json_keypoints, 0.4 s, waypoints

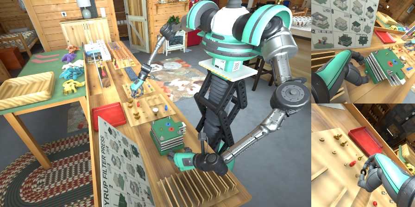R 436 -332 49, 0 0 -100, 99 17 0, 8, tips 18 30 107, 18 62 108, 6 44 66, -10 41 59, -21 41 53. L 449 246 87, -35 -76 -56, -94 30 17, 45, tips 15 -17 124, 24 -77 125, 7 -77 125, -10 -40 66, -21 -40 59. Base. Camera 736 661 719, -33 -74 -58, -90 44 -5
{"right": {"points": [435.4, -332.2, 168.9, 421.7, -334.8, 48.9, 449.3, -330.1, 48.9], "thumb": [17.6, 29.9, 106.9], "index": [18.1, 62.1, 108.0], "middle": [6.5, 43.8, 65.6], "ring": [-10.3, 41.2, 58.6], "little": [-21.5, 40.8, 53.2]}, "left": {"points": [490.2, 336.2, 153.9, 418.3, 255.4, 92.7, 479.0, 235.9, 81.4], "thumb": [14.8, -16.9, 124.4], "index": [23.8, -76.7, 125.3], "middle": [6.7, -76.5, 125.4], "ring": [-10.0, -40.4, 66.2], "little": [-21.3, -39.6, 59.4]}, "base": [0.0, 0.0, 0.000]}

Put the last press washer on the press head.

{"right": {"points": [411.1, -175.8, 215.2, 400.9, -177.6, 95.2, 420.6, -174.3, 95.2], "thumb": [17.2, 32.0, 105.5], "index": [18.8, 57.4, 105.9], "middle": [6.5, 43.8, 66.0], "ring": [-10.6, 41.5, 58.2], "little": [-21.0, 40.7, 53.2]}, "left": {"points": [490.4, 336.6, 153.8, 418.4, 255.8, 92.6, 479.3, 236.2, 81.3], "thumb": [15.0, -17.0, 124.5], "ring": [-10.1, -40.5, 66.4], "little": [-21.7, -39.6, 58.8]}, "base": [0.0, -0.2, 0.000]}
